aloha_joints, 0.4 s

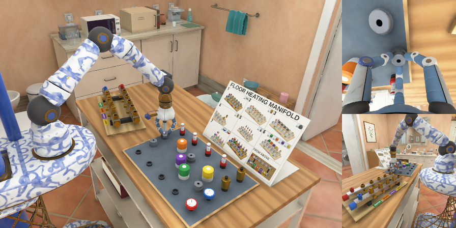R joints -15 47 -30 97 32 45 -83, 550 -52 41, 1 2 -100, 61 80 2, 27, tips 0 -23 146, 19 11 146, -17 11 146. Torso joints 592. Base. Camera -25 -960 801, 47 71 -52, 84 -55 1
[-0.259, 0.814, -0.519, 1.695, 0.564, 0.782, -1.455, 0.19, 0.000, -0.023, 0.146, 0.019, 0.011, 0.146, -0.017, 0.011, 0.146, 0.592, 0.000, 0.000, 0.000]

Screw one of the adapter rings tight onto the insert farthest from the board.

[-0.265, 0.789, -0.525, 1.695, 0.543, 0.804, -1.464, 0.08, 0.000, -0.010, 0.141, 0.004, 0.003, 0.139, -0.002, 0.001, 0.139, 0.593, 0.000, 0.000, 0.000]
